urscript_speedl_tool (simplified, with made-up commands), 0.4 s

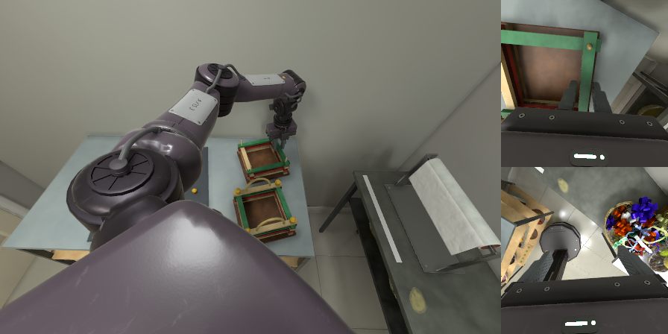R 469 282 -130, 0 100 0, 64 0 -77, 110. L 118 616 590, 0 100 0, 96 0 28, 26. Base. Head 50 52. Camera 696, 0 79 61, 100 0 0

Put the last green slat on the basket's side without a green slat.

right: speedl(in_tool([0.000, 0.000, 0.000, 0.00, 0.00, 0.00]), a=5)
right: rq_move(0)
left: speedl(in_tool([-0.004, -0.009, -0.055, 0.00, 0.00, -0.04]), a=5)
left: rq_move(196)
set_base([0.000, 0.000, 0.000])
set_head([0.00, 0.00])
